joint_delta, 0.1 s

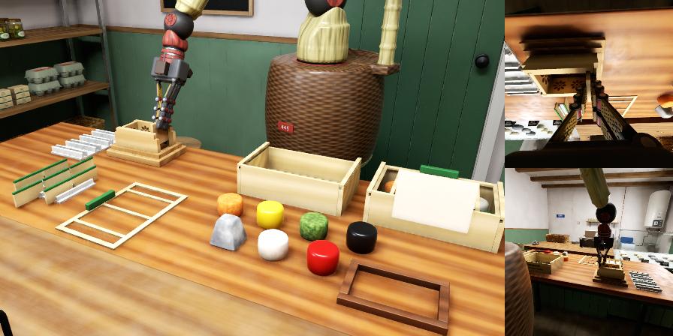R joints 28 -12 85 73 51 24 -91, 542 -174 104, 41 13 -90, -31 95 0, 7. Torso joints 355. Base. Camera 1177 797 472, -66 -63 -41, -69 72 0

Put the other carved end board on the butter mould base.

R501523500494529490468493 B500500500
